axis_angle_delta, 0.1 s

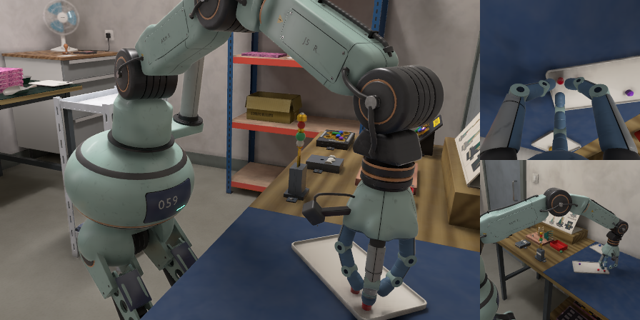R 613 -156 839, 0 0 -100, -34 94 1, 18, tips 0 -17 147, 15 9 147, -15 8 147. Base. Camera 773 -633 1172, -60 73 -32, 77 64 2

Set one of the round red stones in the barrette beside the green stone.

position: 0.0 0.0 -1.0; rotation: -0.02 0.00 -1.00 0.3; gripper: 1.9; thumb: 0.0 0.0 -0.1; index: 0.0 0.0 0.0; middle: 0.0 0.0 0.0
